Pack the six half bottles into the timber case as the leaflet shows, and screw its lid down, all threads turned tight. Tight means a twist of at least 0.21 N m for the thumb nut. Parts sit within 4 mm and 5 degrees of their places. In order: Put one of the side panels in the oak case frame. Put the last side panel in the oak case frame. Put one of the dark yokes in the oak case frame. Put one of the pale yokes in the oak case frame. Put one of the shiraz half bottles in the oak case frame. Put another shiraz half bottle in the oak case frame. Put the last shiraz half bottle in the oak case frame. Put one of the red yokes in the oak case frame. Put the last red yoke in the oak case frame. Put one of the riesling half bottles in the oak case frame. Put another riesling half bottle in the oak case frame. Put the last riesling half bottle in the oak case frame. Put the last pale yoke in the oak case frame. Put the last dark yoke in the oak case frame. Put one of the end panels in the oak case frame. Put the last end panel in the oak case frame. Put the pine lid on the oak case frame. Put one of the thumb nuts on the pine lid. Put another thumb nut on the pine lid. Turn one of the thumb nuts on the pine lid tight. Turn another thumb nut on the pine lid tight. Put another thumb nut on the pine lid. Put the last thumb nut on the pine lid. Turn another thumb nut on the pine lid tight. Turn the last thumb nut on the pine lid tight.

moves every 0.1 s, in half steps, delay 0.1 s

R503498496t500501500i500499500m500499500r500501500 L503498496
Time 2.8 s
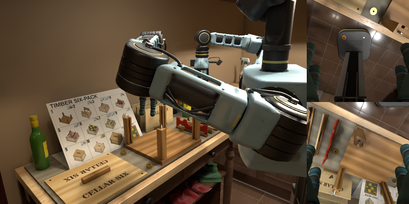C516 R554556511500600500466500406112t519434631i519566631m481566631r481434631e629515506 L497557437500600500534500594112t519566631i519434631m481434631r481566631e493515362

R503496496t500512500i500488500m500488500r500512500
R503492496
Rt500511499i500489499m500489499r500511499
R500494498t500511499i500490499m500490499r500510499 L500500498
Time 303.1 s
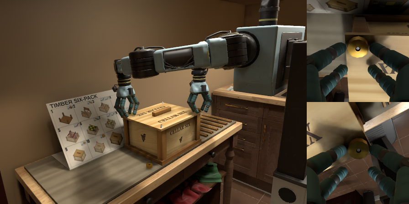C516 R552584507502600492596500529026t518479631i519521631m481521631r481478631e606533564 L466584502506600494569500572026t518521632i519478631m481479631r481521631e491519434

R504500501500504500500t500505500i500500499m500495500r500504500 L502498500500504502500t500500499i500499500m500505500r500495500
R502500500500504500500t500499500 L502498498500504500500
R502498500500508500500t500498501i500502501r500500502 L502498498500508500500t500496499i500507498m500503499r500498499
R500500500500528500500t500505498i500491498m500494498r500505498 L501498496500528500500t500487496i500519493m500514493r500486493
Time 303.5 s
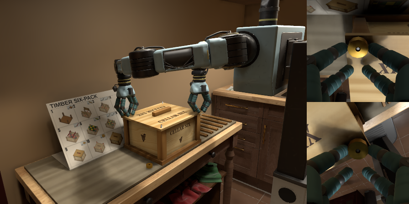C516 R552584507502600492596500527024t518480631i519521630m481514631r481484630e606533564 L465584501506600494571500570026t518521631i519479631m481486630r481514630e491519434

R496498499500550500500t500514495i500479492m500483491r500517492 L497498495500550500500t500480492i500529487m500524487r500476487
R494500499500568500500t500521491i500470486m500474485r500526486 L495498493500568500500i500529487
R492498499500574500500m500480488r500520489 L493496495500574500500t500480492i500529486m500517491r500483491
R492498501500570500500r500517491 L495496495500568500500
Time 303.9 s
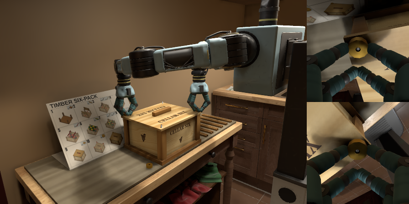C516 R550584507500600491600500497020t518482630i519518630m481505626r481494626e606534564 L464584501504600492589500546020t519518630i519482630m481495626r481505626e491519434

R494498501500558502500m500483491 L497496495500558500500
R498498500500540502500 L498498498500538500500
L500498498500522500500
hold
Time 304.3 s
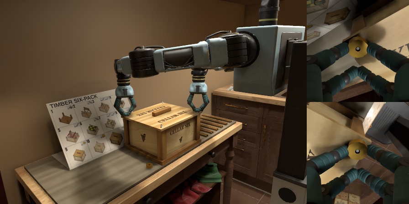C516 R549584507497600492596500472020t518482630i519518630m481505627r481494627e607536563 L463584500502600492597500523020t519518630i519482630m481495627r481505627e491519434

hold
hold
hold
R500498500502518500500 L500498498500516500500
R498498502502536500500 L498498498500530502500
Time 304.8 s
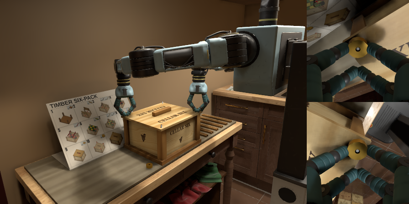C516 R549584507497600492595500470020t518482630i519518630m481504627r481494627e607536563 L463584500502600491598500521020t519518630i519482630m481495627r481505627e491519434

R496498501500548500500 L498498500500538502500
R495498503500550500500 L498498500500540500500
R498498502500544500500 L498498500500534500500
R500498502500536500500 L498498500500530500500
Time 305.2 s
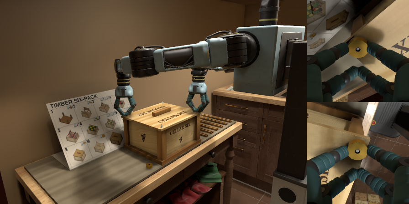C516 R548584508496600493587500450020t517482630i519518630m481504627r481494627e607536563 L462584500500600491600500504020t520518630i519482630m481495627r481505627e491519434

R500498502500524500500
hold
L502498498i501529485
Ri499471486m500483490 Li501529485
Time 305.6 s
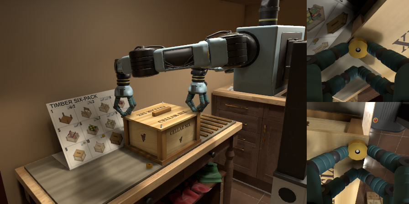C516 R548584508495600493580500440020t517482630i519518630m481504627r481494627e607537563 L462584501499600491600500494020t520518630i519481630m481495627r481505627e491519434

Li501529485
Ri499471485 Li502529485
R502498498502504500500t502521491i499469483m500481488r500519488 L503498496500504500500t499480492i502531484m500518489r500482489
R502498500502512500500t502522490i499467482m500480487r500520487 L501498496500518500500t499479491i502532483m500520488r500480488
R502498500502520500500i498467482 L499498496500534500500i502533482m500520487r500480487
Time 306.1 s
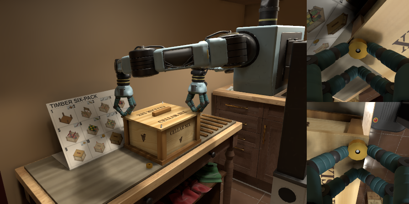C516 R548584508495600493579500439020t518482630i519518630m481504627r481494627e607537563 L462584501499600491600500491020t519518630i519482630m481495627r481505627e491519435

R502498500500524502500i498467482 L497498495500544500500i502533482
R502498500500524502500i498467482 L497498495500546500500i502532482
R502498500500520500500i498467482 L497498493500540500500i502532482
R502498500500516500500i498467482 L497498493500534500500i502531482
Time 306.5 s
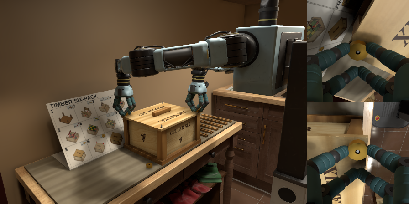C516 R548584508494600494573500431020t518482630i519518630m481504627r481494627e607538563 L461584502497600492596500472018t520517630i519483630m481495627r481505627e491519434

Ri498467482 Li502531482
Ri498467482 Li502531483
Ri498467482 Li502531483
Ri498467482 Li502531483
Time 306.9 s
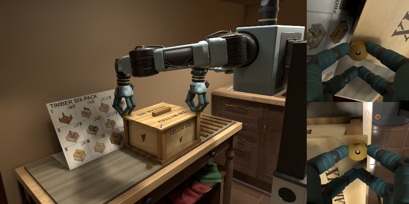C516 R547584509494600494570500428020t518482630i519518630m481504627r481494627e607538562 L461584502497600493592500461018t520517630i519483630m481495627r481505627e491518434

Ri498467482 Li503531483
Ri498467482 Li503531483
Ri498467482 L503498496500500500500i503531483
Rt500522491i498467482 Li503531483
Ri498467481 Lt498480491i503531483
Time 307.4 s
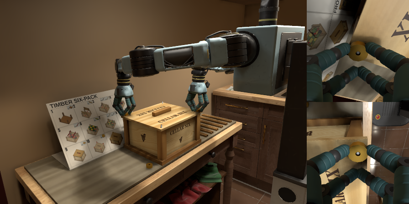C516 R548584509494600494569500428019t519483630i519518630m481504627r481494627e607538563 L461584502497600493592500461017t520516630i519483630m481495627r481505627e491519434

Ri498467481 Li503531482
Ri498467481 L501498496500500500500i503531482
Ri498467481 Li503531482
Li500531483
L501498494m500519487r500481487
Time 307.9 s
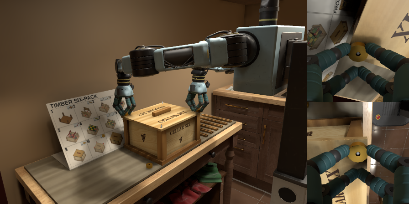C516 R548584509494600494569500427019t519483630i519518630m481504627r481494627e607538563 L461584502497600493592500462017t519516630i519483630m481495627r481505627e491519435

Rm500481486r500519487 Lt499481491i500530484m500517488r500483488
L501498492t500491497i500515494m500507495r500493495
Rm500481487 L500498488t500501500i500499500m500497500r500503500
L498498486t500503500i500498500m500494501r500506501
L500498488498500500500t500504500i500496500m500493501r500507501
Rr500520488 L499498490498496500500t500507500i500493500m500486502r500514502
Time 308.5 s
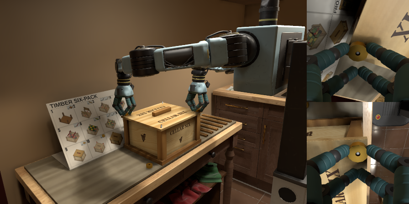C516 R548584509494600494569500427019t519483630i519518630m481504626r481494626e607538563 L461584502496600493592500461022t519519630i519481630m481492627r481508627e491519434

L501498494500492500500t499508501i500492500m500486503r500514503
L507498495500466500500t499504501i500496501m500488503r500512503
L513500496500428500500
L519500495500392500500t500499500i500501500m500496501
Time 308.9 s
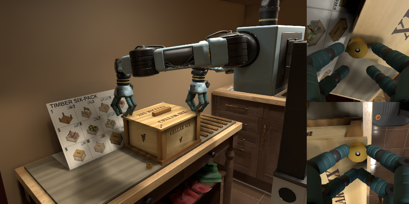C516 R548584509494600494569500427019t519483630i519518630m481504626r481494627e607538563 L461584501497600492594500466037t519527631i519474631m481478630r481522629e491518434

L520500499500372502500i500501500r500502501
L520500501500364502500
L522500503500362500500
L518500505500386500500r500499500
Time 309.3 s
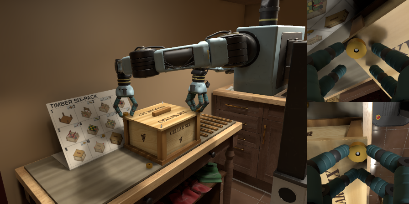C516 R548584509494600494569500427019t519483630i519518630m481504626r481494627e607538563 L464584501502600491597501525035t519526631i519474631m481475631r481526631e491519434

L512498502500426500500r500499500
hold
L502498498500486500500
hold
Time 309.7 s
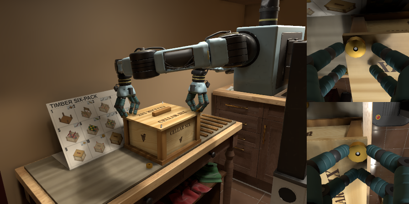C516 R548584509494600494569500427019t519483630i519518630m481504626r481494627e607538563 L466584502505600493573501569035t519526631i519474631m481474631r481526631e491520434

hold
Lt500499500i500501500r500499500
R499498494500502500500 L499500496502502500500t500489500i500511500m500511500r500489500
R499498494500504500500 L497502493504504501500t500489500
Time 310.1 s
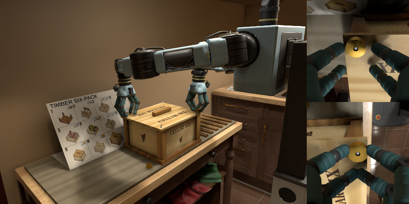C516 R548584509494600494569500427019t519483630i519518630m481504626r481494627e607538563 L466584502506600493572501570034t519525631i519475631m481475631r481525631e491520435

Lt500499500i500502500m500501500r500498500
R499498494500504500500 L501500494502504500500t500496497i500512495m500508496r500491496
L501500494500504500500t500487493i500525488m500519490r500480489
R499498496500504502500 L501500496500508500500t500480490i500531483m500528485r500472484
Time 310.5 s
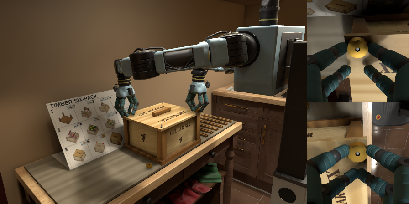C516 R548584509494600495567500426019t519483630i519518630m481504626r481494627e607538563 L465584501505600494573500568023t519519630i519480631m481485629r481514629e491520433

R499498496500508502500 L499498494500528500500i500530484m500520489r500480488
R499498496500514502500 L495498493500550500500t500478491i500533483m500517491r500483491
R497498495500518500500 L493498491500568500500
R497498495500520500500 L491498493500576500500
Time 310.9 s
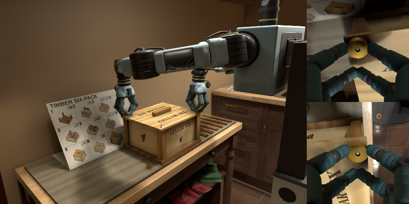C516 R548584509493600495564501423018t519483630i519518630m481504626r481494627e607538563 L465584501504600493583500556021t519518629i519481630m481494625r481505625e491520434

R497498495500518500500 L491498491500570500500
R497498495500514502500 L493498493500558500500
L495498495500538500500
hold
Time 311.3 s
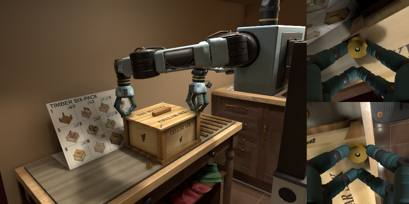C516 R548584510493600496557501418018t519483630i519517630m481504626r481494627e607539562 L463584500502600492597500524019t519517629i519482630m481494626r481504626e491520434

R497498493498504500500
L501498496502504500500
hold
hold
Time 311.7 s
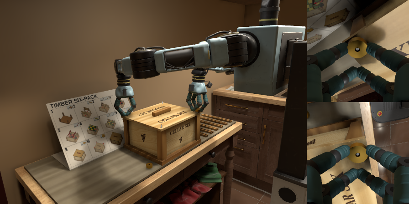C516 R548584510493600496555500417018t519483630i519517630m481504626r481494627e608539562 L463584500501600492598500518019t519517629i519481630m481494626r481504626e491520434

hold
R501500496500500500500
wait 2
L500498498
R500500498500500500500
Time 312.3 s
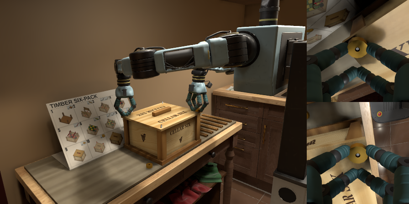C516 R548584510494600496556500417017t519483630i519517630m481504626r481494627e608539562 L463584500501600492598500518019t520517629i519482630m481494626r481504626e491520433

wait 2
Rm500482487r500519488 Lm500516490r500484490
Rt500518492i500469482m500483488r500518488 Lr500485490
Rt500509497i500484493m500493495r500507495 L498498498500512500500
Rt500499500i500501500m500503500r500497500 L496498497500526500500r500484490
Rt500498500i500502500m500505500r500494500 L494498497500538500500t499480492
Rt500496500i500504500m500507501r500493501 L494498497500544500500m500517490
